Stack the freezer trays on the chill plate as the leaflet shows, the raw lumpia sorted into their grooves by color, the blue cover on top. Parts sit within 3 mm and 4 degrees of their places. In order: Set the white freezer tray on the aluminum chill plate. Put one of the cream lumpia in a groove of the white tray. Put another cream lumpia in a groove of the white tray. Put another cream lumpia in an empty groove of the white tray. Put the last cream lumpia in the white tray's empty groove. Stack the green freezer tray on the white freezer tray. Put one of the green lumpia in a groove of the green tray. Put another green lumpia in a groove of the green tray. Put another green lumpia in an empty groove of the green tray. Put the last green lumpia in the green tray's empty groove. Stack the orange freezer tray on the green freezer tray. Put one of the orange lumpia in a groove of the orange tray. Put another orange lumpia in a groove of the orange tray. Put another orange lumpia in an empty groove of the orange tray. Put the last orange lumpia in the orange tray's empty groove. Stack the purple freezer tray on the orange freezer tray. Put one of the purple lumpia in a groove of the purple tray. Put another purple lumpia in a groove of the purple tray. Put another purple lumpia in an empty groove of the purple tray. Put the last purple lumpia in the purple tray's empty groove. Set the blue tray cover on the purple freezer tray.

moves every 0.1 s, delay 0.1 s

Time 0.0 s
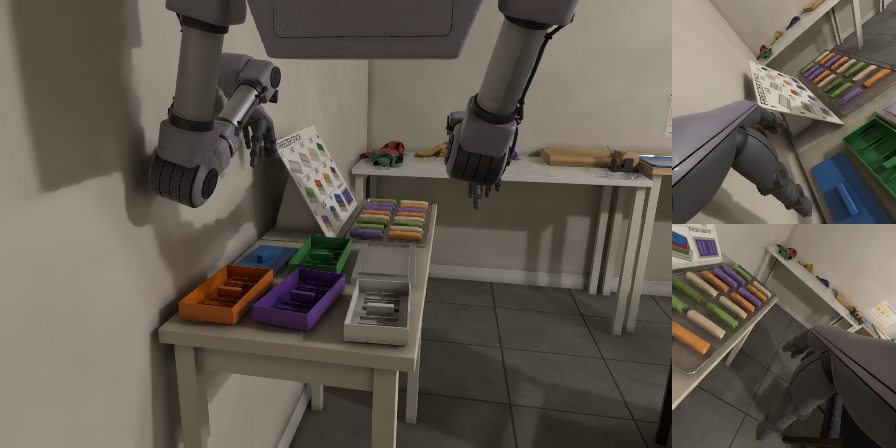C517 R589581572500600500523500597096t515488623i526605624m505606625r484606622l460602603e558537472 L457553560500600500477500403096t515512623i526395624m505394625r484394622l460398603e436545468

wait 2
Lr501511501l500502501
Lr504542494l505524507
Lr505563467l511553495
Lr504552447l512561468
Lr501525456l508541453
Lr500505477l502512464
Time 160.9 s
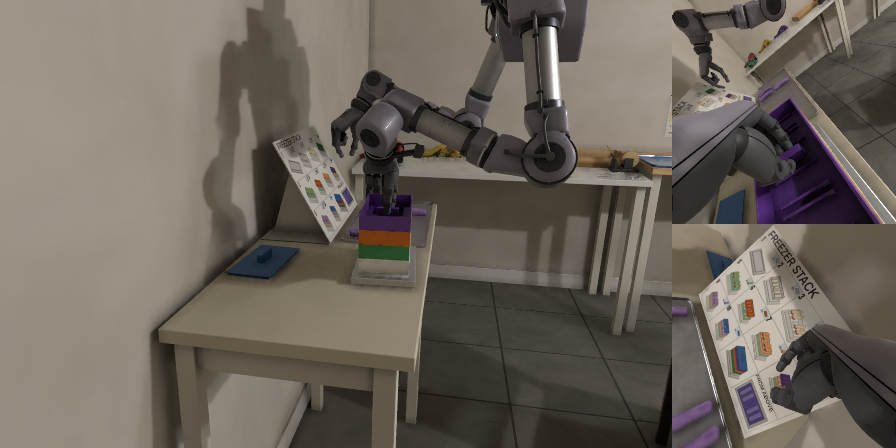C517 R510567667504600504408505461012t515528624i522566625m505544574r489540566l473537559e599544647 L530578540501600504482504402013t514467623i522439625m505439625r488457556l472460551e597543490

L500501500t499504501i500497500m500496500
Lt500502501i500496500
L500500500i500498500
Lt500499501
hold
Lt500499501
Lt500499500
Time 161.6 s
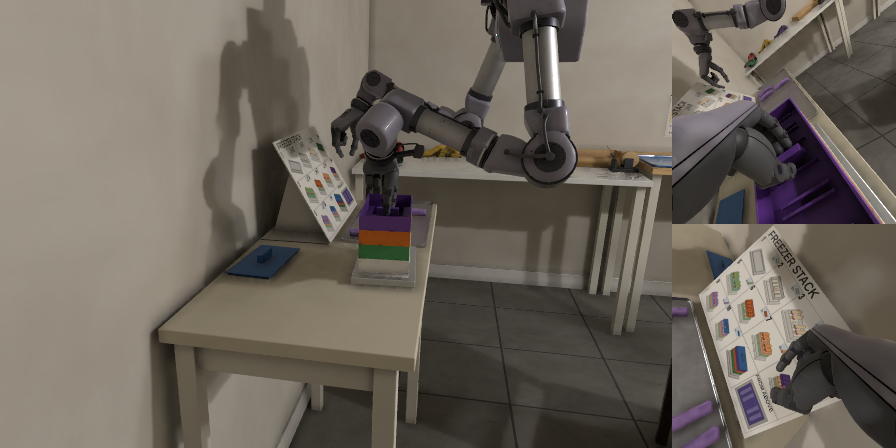C517 R510567667504600504408505461012t515528624i522566625m505544574r489540566l473537559e599544647 L530578540501600504482504402020t513471625i522435625m505435625r488457556l472460551e597543490

hold
R501501501t500497500i500502500 L500498500t502501499r500502507l501502506
R507507507499501501500 L500481500
R514515514498502503500 L500463500t502501500
R520523522496503504500 L500456500r500501505l500501505
R524526526496504505500 L500459501
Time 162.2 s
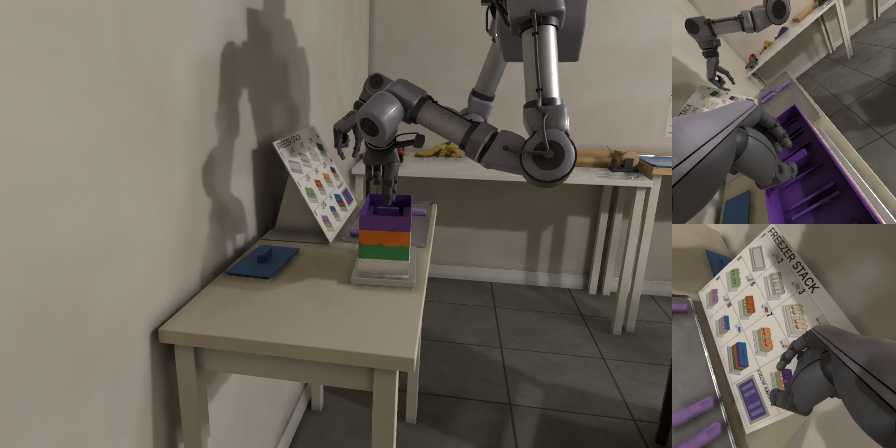C517 R513570669502600502407503463015t515525624i522567625m505544574r489540566l473537559e604544650 L530570540501600504482504402021t515471624i522435625m505435625r489459562l473462556e594541486

R521523523496504505500 L500475501
R516517516497503504500
R508509509
R503503504
L500500500
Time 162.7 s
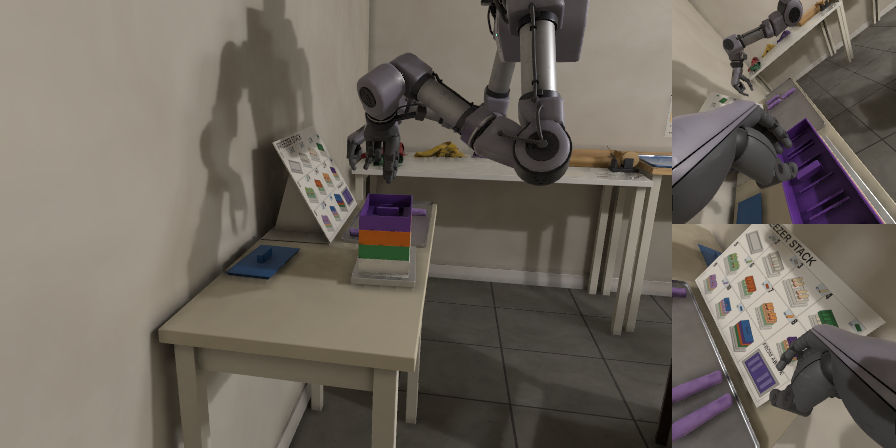C517 R522580679496600497406495468015t515525624i522568625m505544574r489540566l473537559e621541663 L530559540501600504482504402021t515471624i522435625m505435625r489460566l473463560e589538478

hold
hold
hold
hold
R500500499
hold
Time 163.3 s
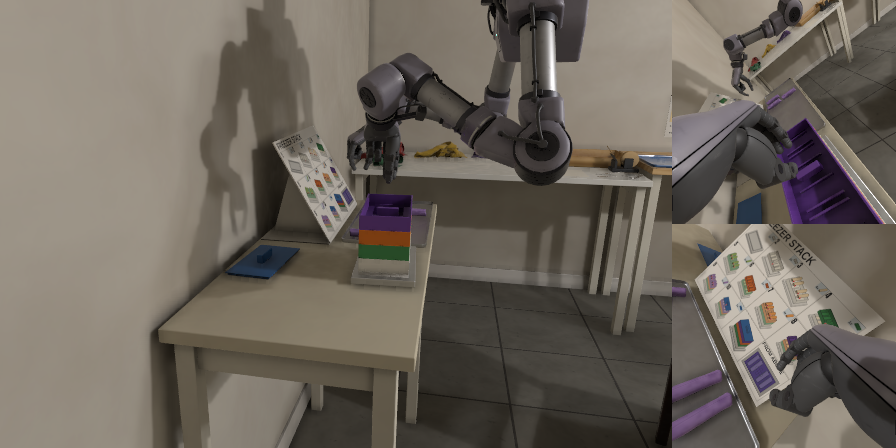C517 R522580679496600497406495468015t515525624i522568625m505544574r489540566l473537559e621541663 L530559540501600504482504402021t515471624i522435625m505435625r489460566l473463560e589538479

hold
hold
B498500503
B492501511
B483501524
B473502537
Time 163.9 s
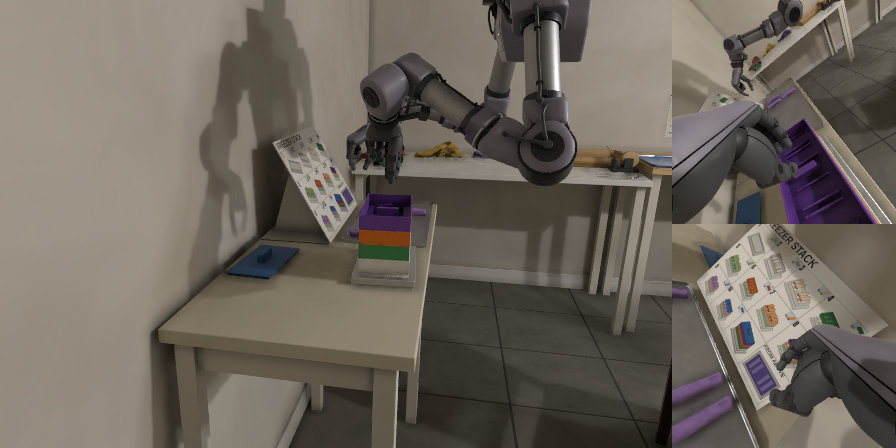C517 R521580676496600497406495466015t515525624i522568625m505544574r489540566l473537559e621541662 L532559538501600504483504401021t515471624i522435625m505435625r489460566l473463560e591538478

B465501549
B458501558
B452501566
B448502573
B444501579
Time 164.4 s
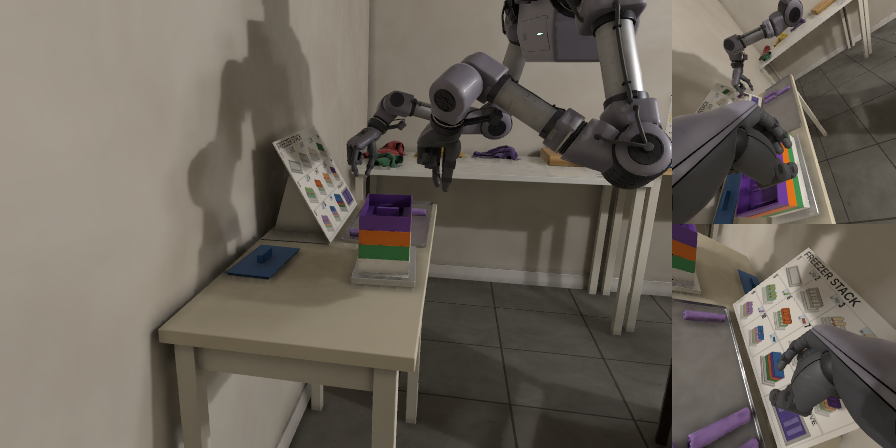C517 R522580651497600496415495448015t515525624i522568625m505544574r489540566l473537559e622541657 L560559517500600504503504400021t515471624i522435625m505435625r489460566l473463560e625538470

B442501581
B442500581
B443500579
B446501575
B451501569
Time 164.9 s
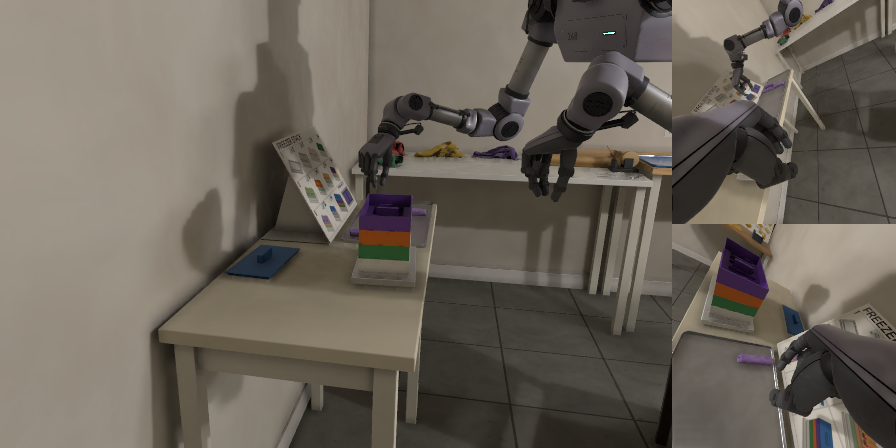C517 R532580615498600496433495426015t515525624i522568625m505544574r489540566l473537559e626541649 L607559498499600504532504405021t515471624i522435625m505435625r489460566l473463560e683538471

B456501563
B463501553
B471501541
B479501530
B488501516
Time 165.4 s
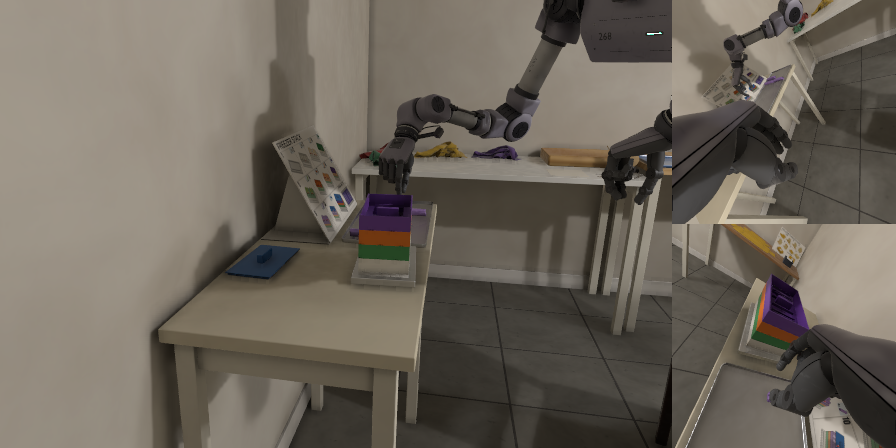C517 R545580593499600495449495414015t515525624i522568625m505544574r489540566l473537559e630541645 L641559492498600504549504413021t515471624i522435625m505435625r489460566l473463560e723538483

hold
hold
hold
hold
hold
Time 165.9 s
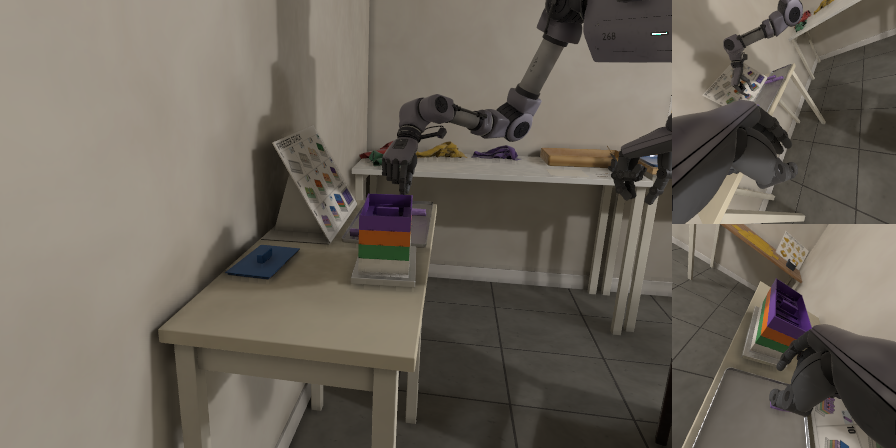C517 R546580591499600495450495413015t515525624i522568625m505544574r489540566l473537559e631541645 L643559492498600504551504414021t515471624i522435625m505435625r489460566l473463560e728538485

R486513502
R471527505
R457539507
R453542508
R457539507
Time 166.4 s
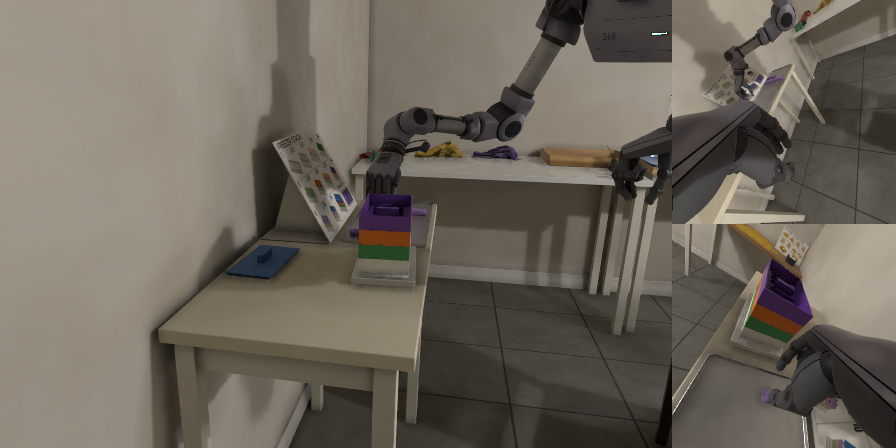C517 R533592594500600495451495413015t515525624i522568625m505544574r489540566l473537559e623540639 L644559492498600503551504414021t515471624i522435625m505435625r489460566l473463560e728538485

R466530506
R481517503
hold
R500501500
hold
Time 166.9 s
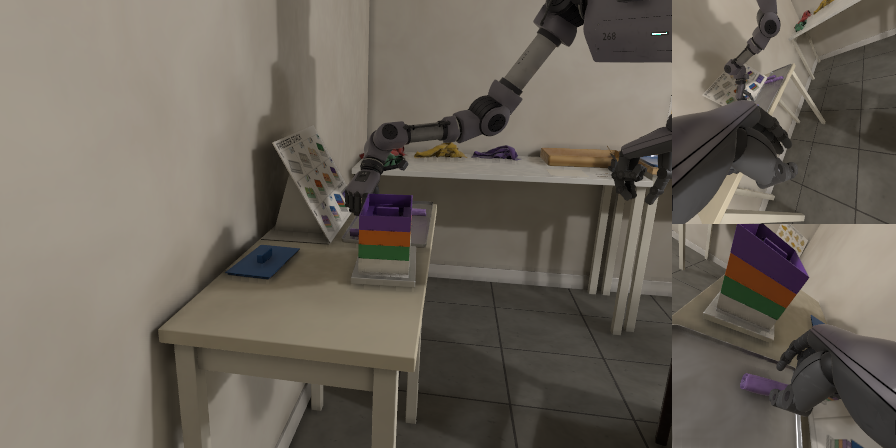C517 R522602596499600495451495413015t515525624i522568625m505544574r489540566l473537559e609535630 L644559492498600504551504414021t515471624i522435625m505435625r489460566l473463560e728538485

hold
hold
R499500501
R498499501
hold
hold
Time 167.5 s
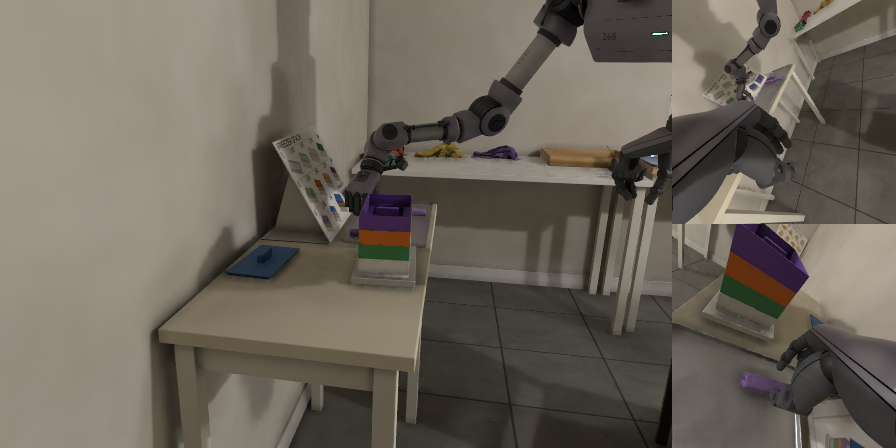C517 R521602596499600495450495413015t515525624i522568625m505544574r489540566l473537559e609535630 L644559492498600504551504414021t515471624i522435625m505435625r489460566l473463560e728538485

hold
R500507500
R499513500
R499515500
R499513500
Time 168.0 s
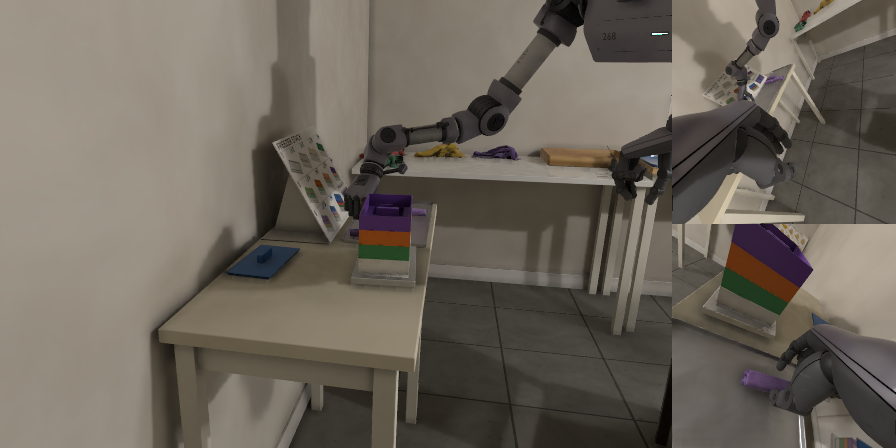C517 R521606596499600495450495413015t515525624i522568625m505544574r489540566l473537559e608535629 L644559492498600504551504414021t515471624i522435625m505435625r489460566l473463560e728538485

R500508500
hold
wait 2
Rt500503500i500498500
Rt500504500i500497500
Ri500497500
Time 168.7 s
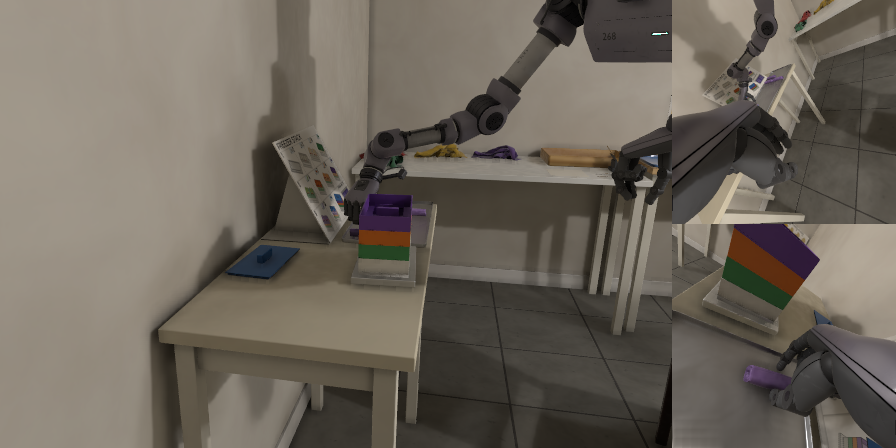C517 R521608596499600495450495413015t515525624i522567625m505544574r489540566l473537559e607534627 L644559492498600504551504414021t515471624i522435625m505435625r489460566l473463560e728538485

Rt500503500i500496500
Rt500503500
Ri500496500
Rt500499500i500501500
Rt501503499i500496499m500500499r500500499l500500499
Rt501506498i500494498m500500497r500500497l500500497
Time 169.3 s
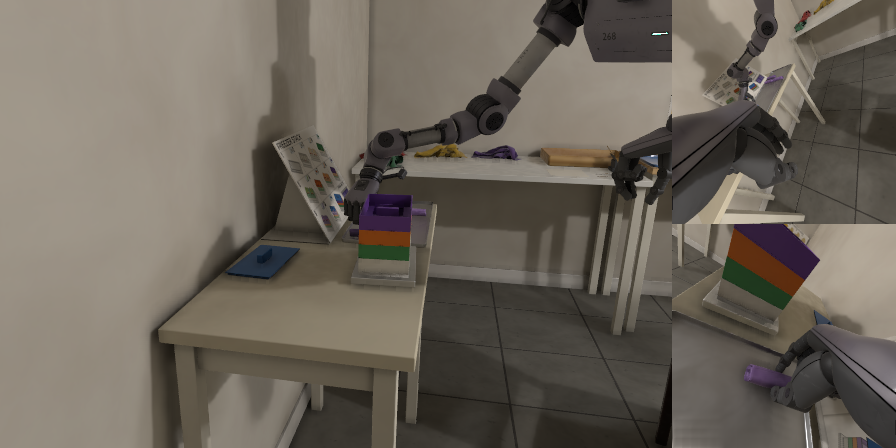C517 R521608596499600495450495413009t515529624i522563625m505544574r489540566l473537559e607534627 L644559492498600504551504414021t515471624i522435625m505435625r489460566l473463560e728538485

hold
R500490500501500500500m500500497r500500497
R500473500502500500500t500505499m500500497r500500497l500500498
R500455499504500499500m500500497l500500498
R500441497506499499500m500500497r500500497l500500498
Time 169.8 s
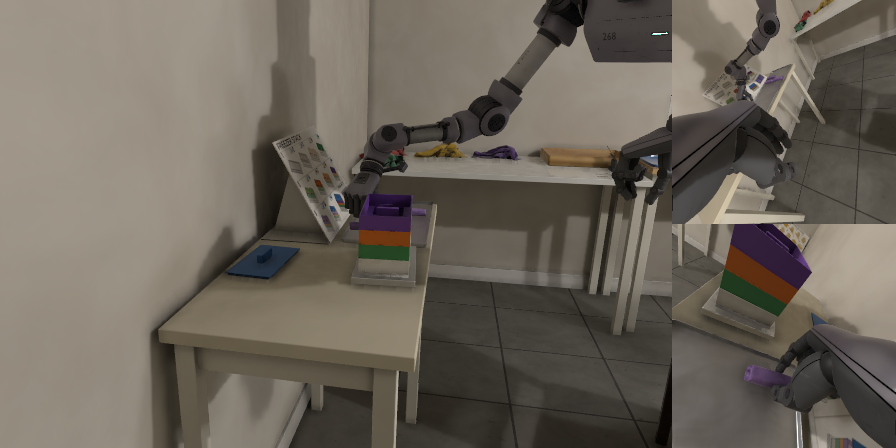C517 R521601596499600497450497413006t515531623i522562625m505544570r489540561l473537556e608535629 L644559492498600504551504414021t515471624i522435625m505435625r489460566l473463560e728538485

R502439488508499498500
R506442474509499498500i500495498m500500497r500501498l500501498
R511451457509499498500
R514464446509499498500
R516473439509499498500t501505499m500501499r500501499l500501499
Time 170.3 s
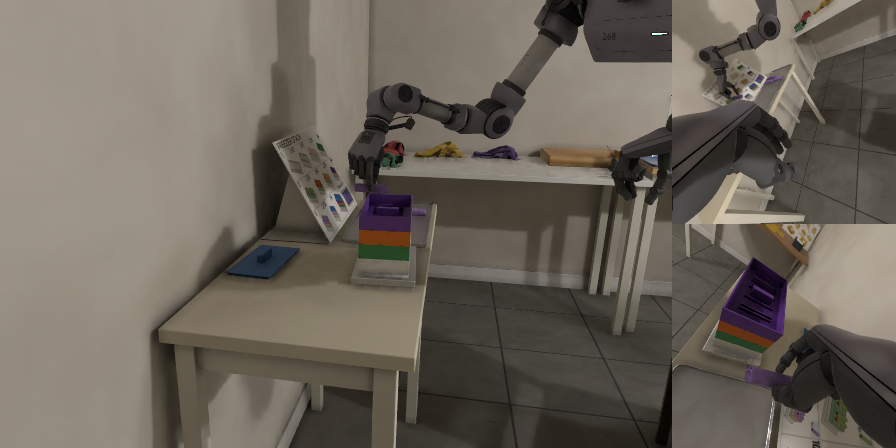C517 R524573584501599511452510413006t515531623i522561624m505544566r488541558l473538553e610536623 L644559492498600504551504414021t515471624i522435625m505435625r489460566l473463560e728538485

R517478436509499498500
R516488443508499498500
R511506459505499498500
R507514477503499499500
R503509491
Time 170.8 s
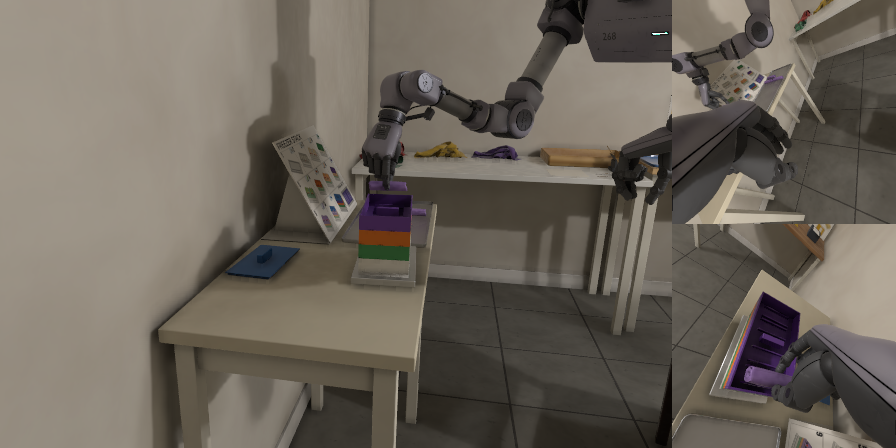C517 R531569558504597523453522414006t515532624i522561624m505545565r488542558l473539552e612534592 L644559492498600503551504414021t515471624i522435625m505435625r489460566l473463560e728538485

hold
hold
R500509500
R500517499
R500520500
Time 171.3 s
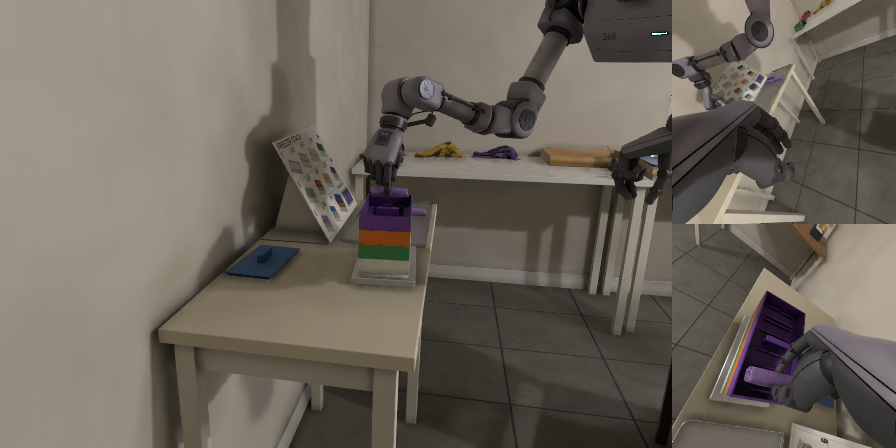C517 R531572557504597524454523414006t515532624i522561624m505545565r488542558l473539552e613534590 L644559492498600504551504414021t515471624i522435625m505435625r489460566l473463560e728538485

R499515500
R500509500
hold
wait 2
Rt501502500i500498500
Rt500499500i500499500
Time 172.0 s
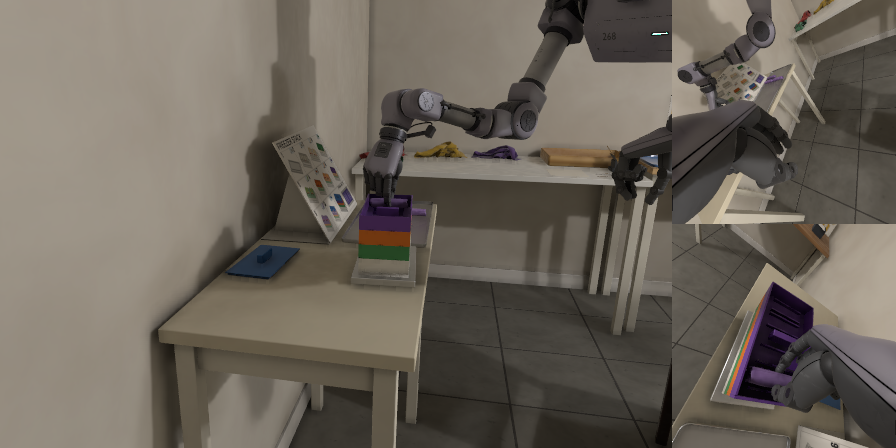C517 R531577557504597524454523414006t515532624i522561624m505545565r488542558l473539552e614534591 L644559492498600504551504414021t515471624i522435625m505435625r489460566l473463560e728538485

R499490499i500501500
R499472498499500500500
R502465509497500501500
R509474532495500501500t500499500i500501500m500499502r500499502l500499502
R517495553495501500500t500498501i500502501m500499505r500499505l500499504
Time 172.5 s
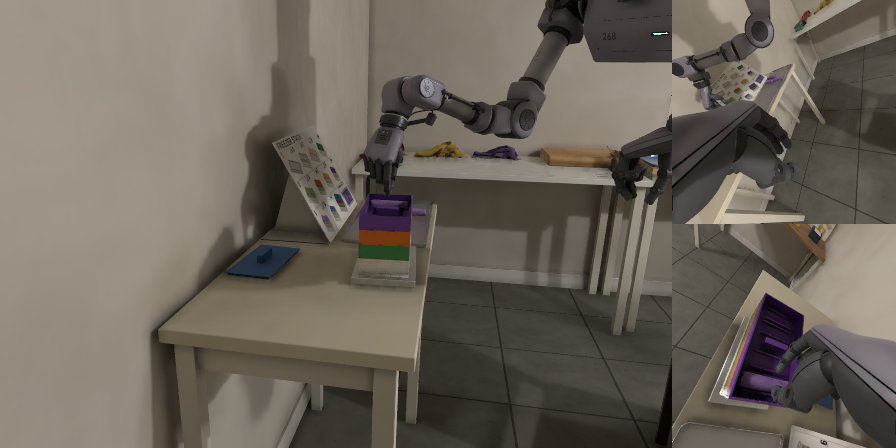C517 R531568557502598522453520414008t515530624i522562624m505545565r488542558l473539552e614534591 L643559492498600504551504414021t515471624i522435625m505435625r489460566l473463560e728538485

R519512561495501500500t500497501i500503501m500500506r500499506l500499505
R519523563495500500500m500500506r500499506l500500505
R520527565495500500500m500500505l500500503
R520526565495501500500i500501500l500500502
R520526564494501500500r500500501
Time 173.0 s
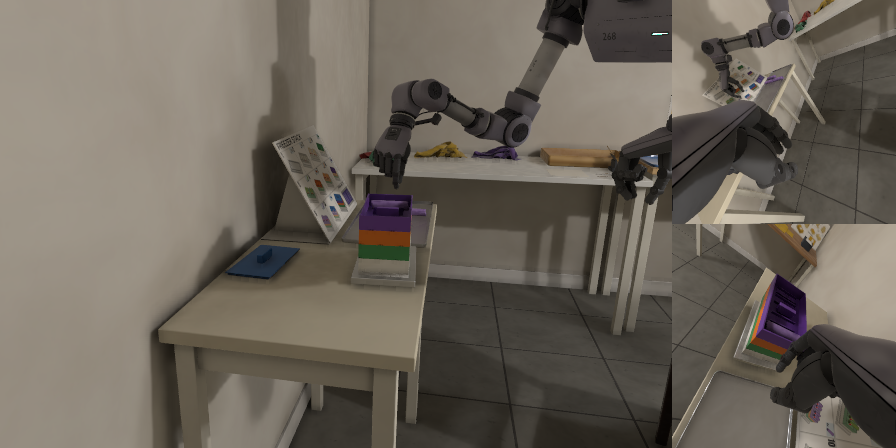C517 R541573587501599513453512413011t515528625i522565625m505544572r489540565l473538558e623542627 L644559492498600504551504414021t515471624i522435625m505435625r489460566l473463560e728538485

R519525563494501500500
R519525563494501500500
R519526564495501501500
R519527566495501501500
R519526565494501501500
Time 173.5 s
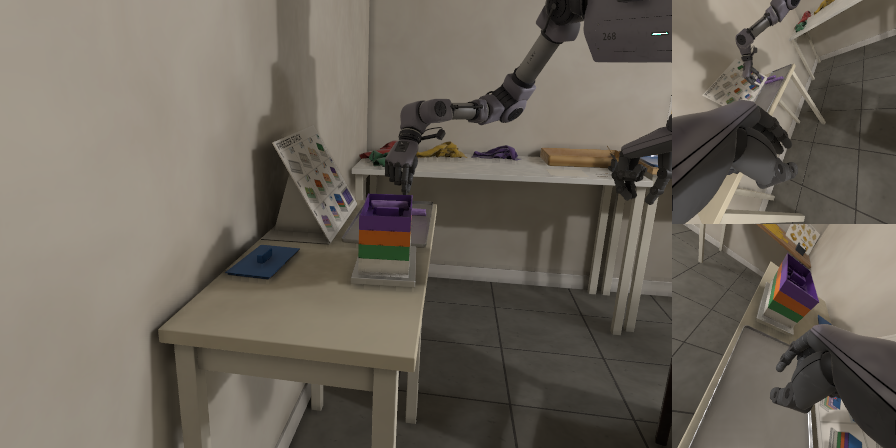C517 R551587619500600504451504413012t515528625i522566625m505544574r489540566l473538559e635527671 L644559492498600504551504414021t515471624i522435625m505435625r489460566l473463560e728538485

R519526565494501501500
R517526557496501501500
R512525541497501500500
R507519524
R503509509499500500500
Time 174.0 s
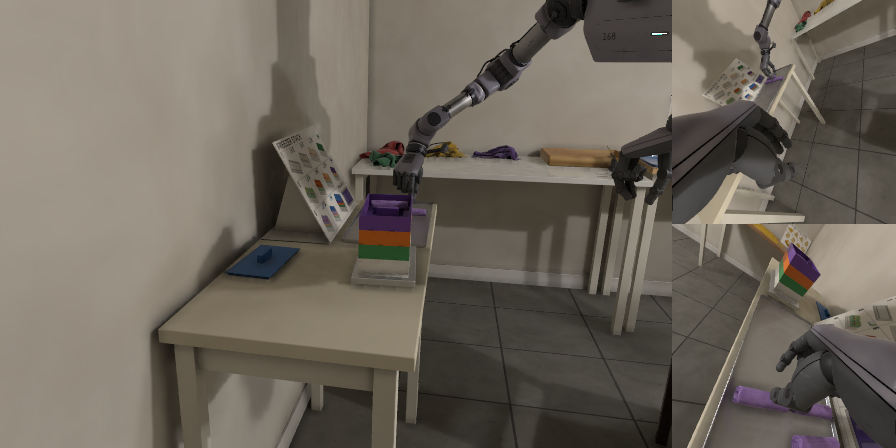C517 R560600648499600496450496413012t515528625i522566625m505544574r489540566l473538559e635507689 L644559492498600504551504414021t515471624i522435625m505435625r489460566l473463560e728538485

hold
hold
hold
R500506500t500497500i500503500
R499513501
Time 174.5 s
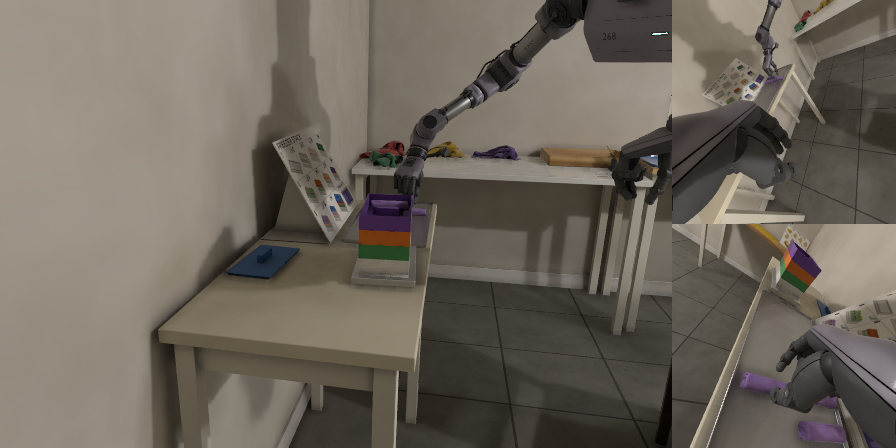C517 R561602651499600495450495414012t515527625i522566625m505544574r489540566l473538559e636507688 L644559492498600504551504414021t515471624i522435625m505435625r489460566l473463560e728538485

R500516500
R500513500
R500507500
hold
hold
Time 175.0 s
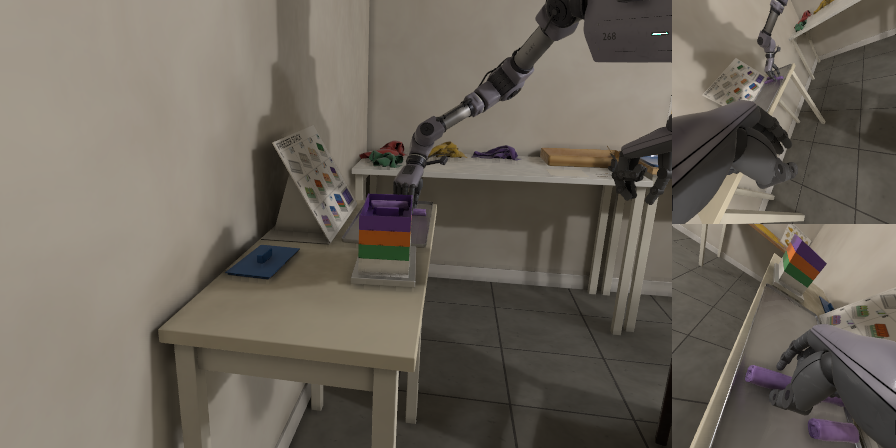C517 R561608651499600495450495414016t514525625i522568625m505544574r489540566l473538559e636514684 L644559492498600504551504414021t515471624i522435625m505435625r489460566l473463560e728538485

hold
Rt501505500i500497500
Rt501507500i500496500
Ri500496500
Rt500505500i500496500
Rt500505500i500496500
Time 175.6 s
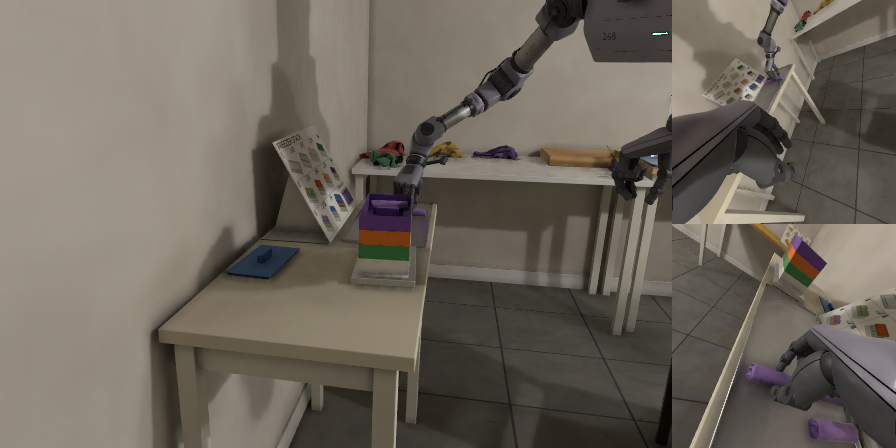C517 R561608651499600495450495414008t515531625i522565626m505544574r489540566l473538559e637514684 L644559492498600504551504414021t515471624i522435625m505435625r489460566l473463560e728538485

Rt500501500i500499500
Rt501505498i500495498m500500499r500500499l500500499
Rt501507497i500493497m500500497r500500497l500500497
R499492499t500509498i499492498
R498476496m500500497r500500497
R494467483t501508498m500500497r500500497l500500498
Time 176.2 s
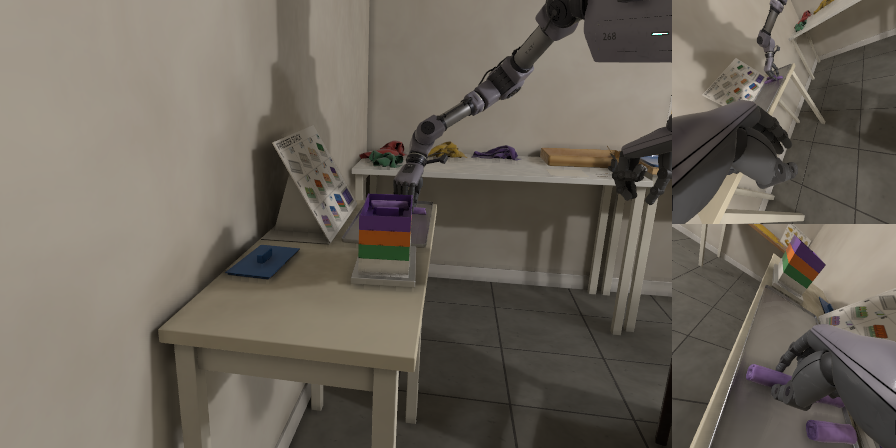C517 R561606650499600495450495414005t515533624i522563625m505544571r489540563l473538556e636513685 L644559492498600504551504414021t515471624i522435625m505435625r489460566l473463560e728538485

R489469461499499500500t502507498m500500497l500500498
R486475444498499500500m500500497r500500497l500500498
R484477440
R483476440499499500500m500500497r500501498l500501498
R483477441
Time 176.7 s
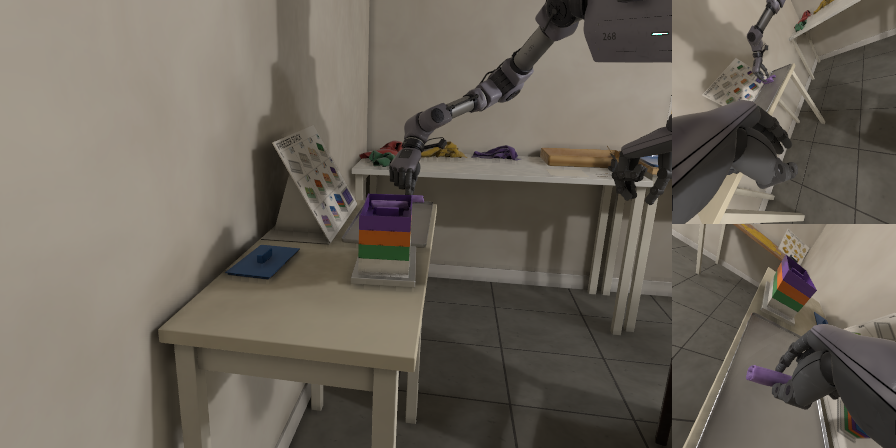C517 R554591628499600494451494413004t515534624i522562625m505544567r489540559l473538554e636515683 L644559492498600504551504414021t515471624i522435625m505435625r489460566l473463560e728538485

R483477442499500500500
R483478442499500500500m500501499r500501499l500501499
R483477441499499500500
R483477440499499501500
R483476440499499501500
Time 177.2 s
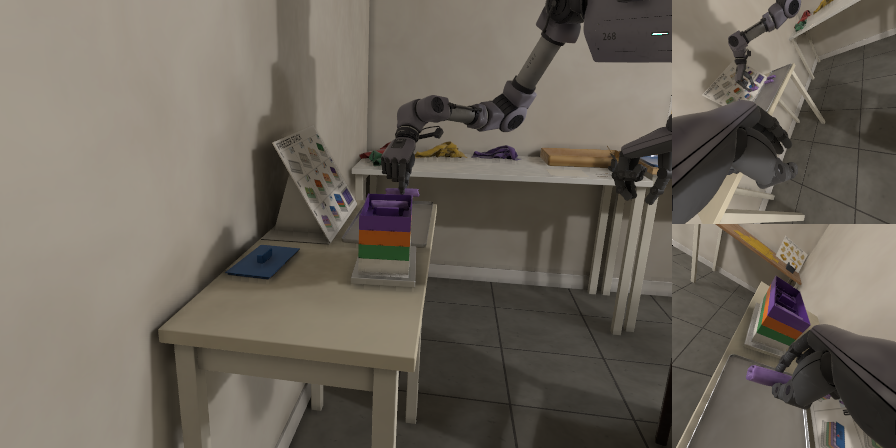C517 R545579597499600492452493413005t515534624i522562625m505545565r488542558l472539552e631535657 L644559492498600503551504414021t515471624i522435625m505435625r489460566l473463560e728538485

R484477441
R484477442499499500500
R484477442
R483479441
R483482440499500500500
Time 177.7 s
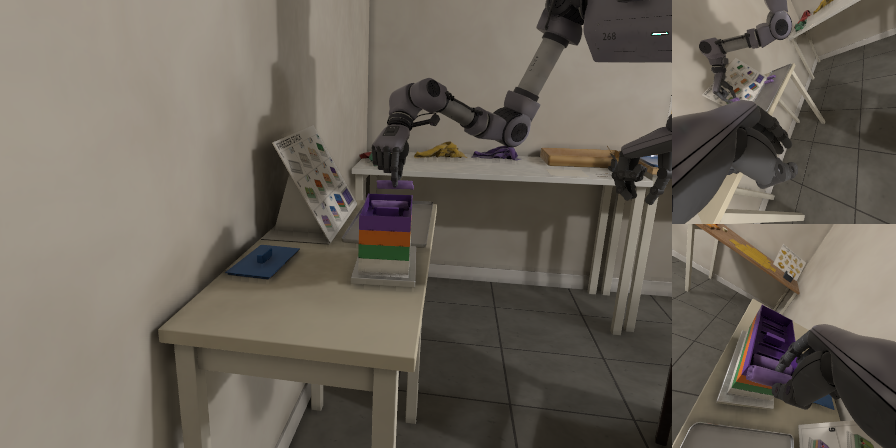C517 R536568567499600490453491412005t515534624i522562625m505545565r488542558l472539552e621542621 L644559492498600503551504414021t515471624i522435625m505435625r489460566l473463560e728538485

R486495450
R492515470
R497522486
R499514496
R499504500500500501500
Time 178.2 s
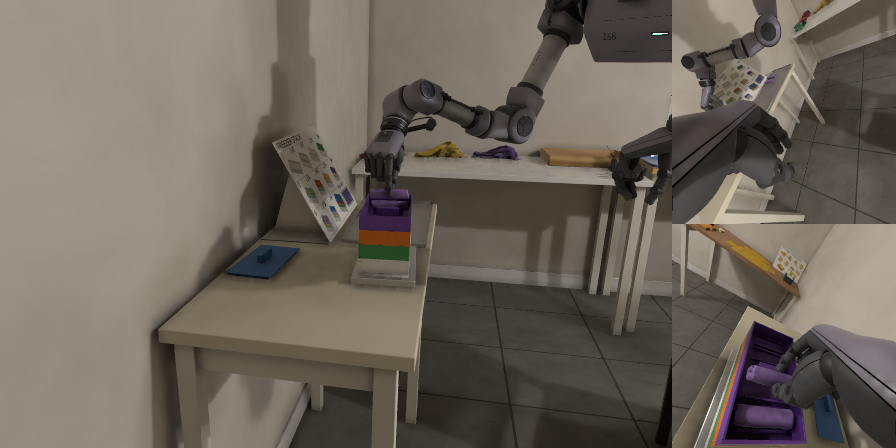C517 R531570548499599490453491412005t515534624i522562625m505545565r488542558l472539552e616538599 L644559492498600504551504414021t515471624i522435625m505435625r489460566l473463560e728538485

hold
hold
hold
R500509502500499500500
R500517503500498500500
R501519502
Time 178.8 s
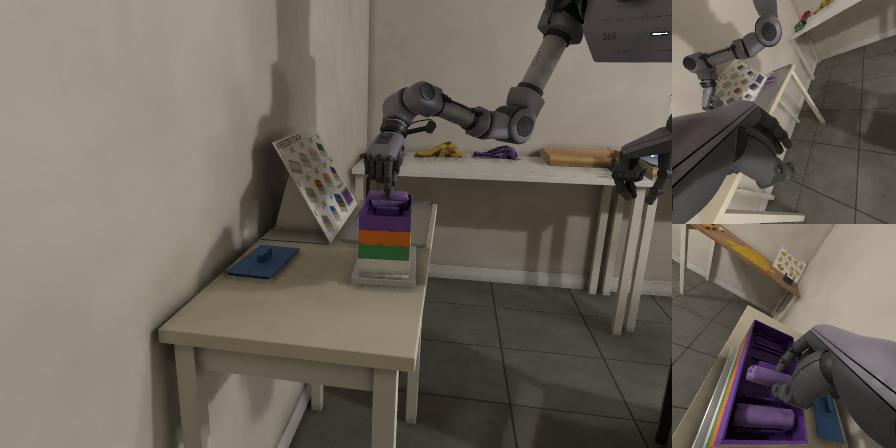C517 R530572549498599490454490412005t515534624i522562625m505545565r488542558l472539552e616538599 L644559492498600504551504414021t515471624i522435625m505435625r489460566l473463560e728538485

R500515501
R500509500
hold
hold
Rt501504499i499495498
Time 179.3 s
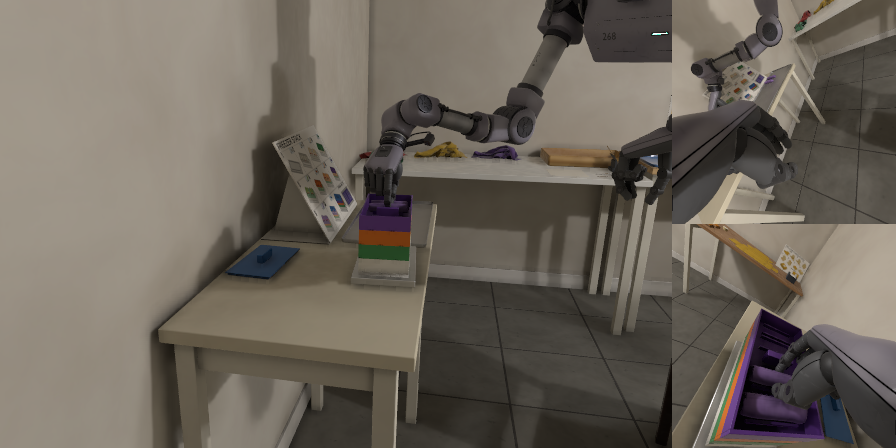C517 R531578549499599490455490411005t515534624i522562625m505545565r488542558l472539552e616538600 L644559492498600504551504414021t515471624i522435625m505435625r489460566l473463560e728538485

Rt501501500i500498500
Rt500499500i500501500
hold
Rt500499500i500501500
Ri500501500
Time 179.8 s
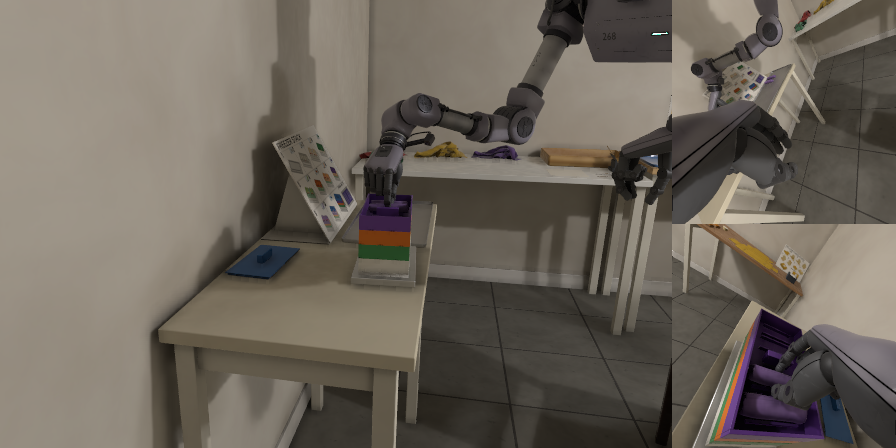C517 R531578549499599490455490411007t515532624i522564626m505545565r488542558l472539552e617538600 L644559492498600504551504414021t515471624i522435625m505435625r489460566l473463560e728538485

Rt500497500i500503500
hold
Ri500501500
Rt500499500i500499500
R500497500
R500482500
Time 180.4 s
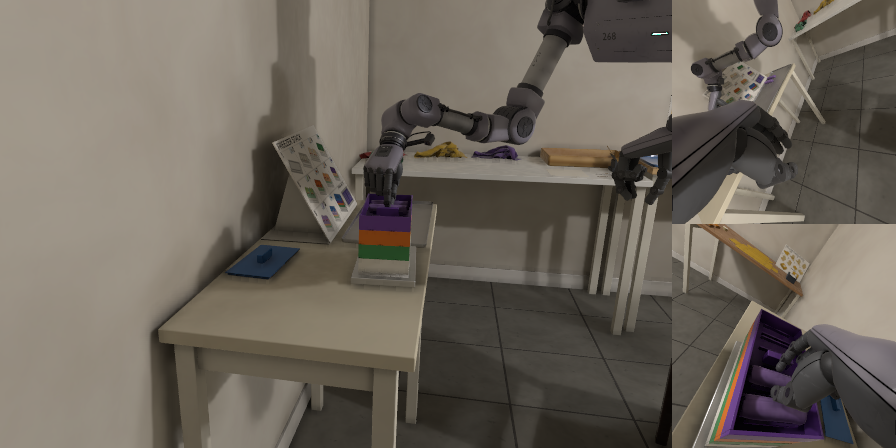C517 R531578549499599490455490411010t515530624i522566626m505545565r488542558l472539552e617538600 L644559492498600504551504414021t515471624i522435625m505435625r489460566l473463560e728538485

R500467503t500498500m500499502r500499502l500499502
R500467520m500499505r500499505l500499504
R501480540501500499500t500498500i500501500m500499507r500499506l500498505
R502500556501501499500m500500506r500499505l500499505
R502514561501501500500m500500504r500499504
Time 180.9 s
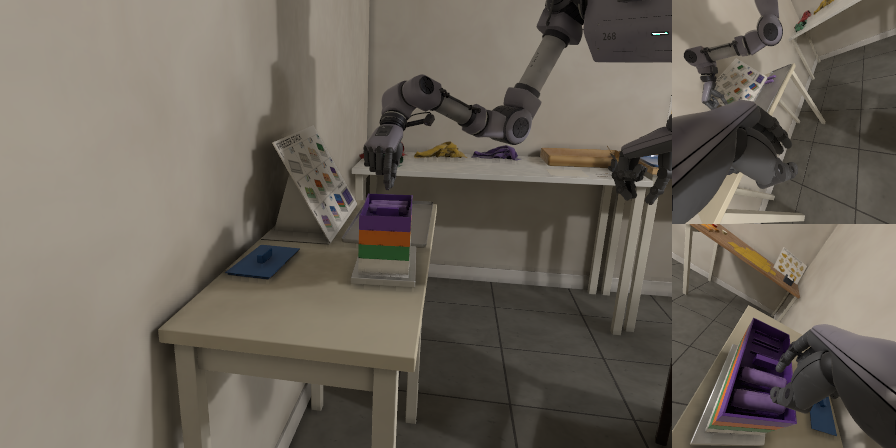C517 R531566557498600490454491411011t515528624i522565626m505544569r489541562l473538556e615539607 L644559492498600504551504414021t515471624i522435625m505435625r489460566l473463560e728538485

R503522564m500500503l500500502
R503523563501501499500l500500501
R502523564
R502523563
R502522563
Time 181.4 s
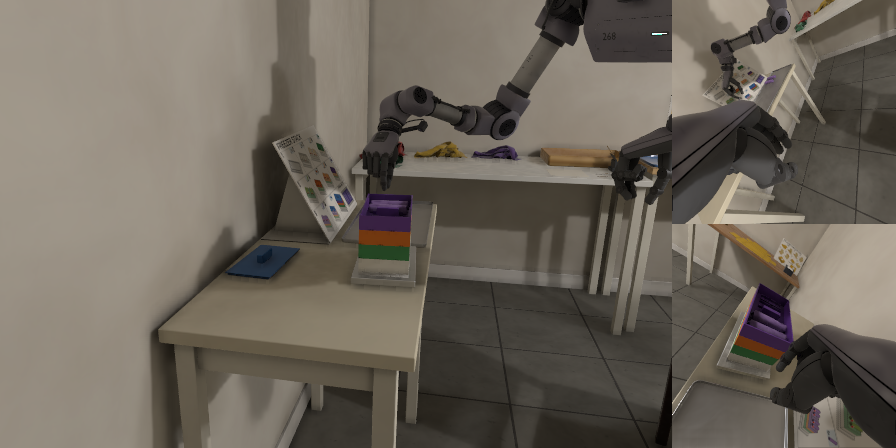C517 R533576589499600492453493412012t515528624i522566626m505544574r489540566l473538559e619538640 L644559492498600504551504414021t515471624i522435625m505435625r489460566l473463560e728538485

R503522563501501500500
R502522563
R502522562501501500500
R502522562
R503523563501501500500
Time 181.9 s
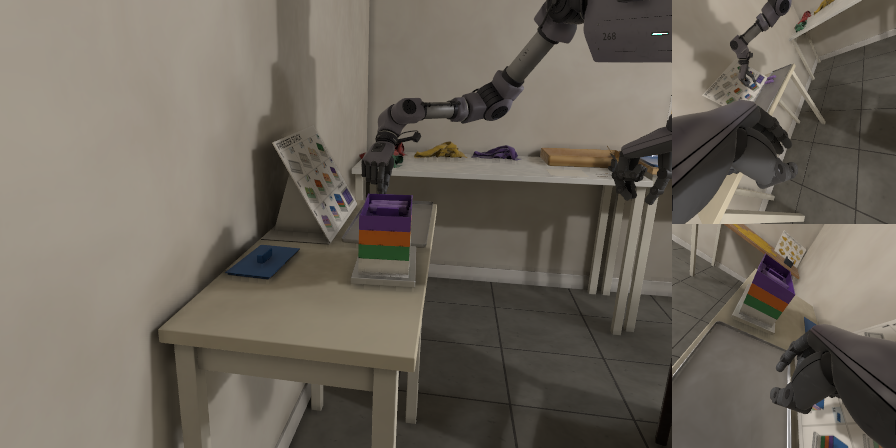C517 R534587622499600493452494412012t515528624i522566626m505544574r489540566l473538559e622526665 L644559492498600504551504414021t515471624i522435625m505435625r489460566l473463560e728538485

R502522562501501500500
R502522559501501500500
R501522548
R501521532
R501514514
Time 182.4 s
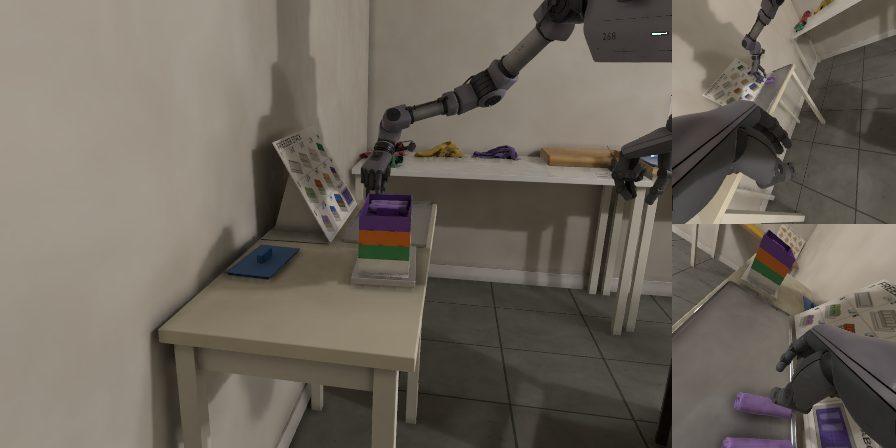C517 R536599653499600494451494413012t515528624i522566626m505544574r489540566l473538559e619518673 L644559492498600504551504414021t515471624i522435625m505435625r489460566l473463560e728538485

hold
hold
R500500500
R500501500t500498500i500502500
R500506500t500497500
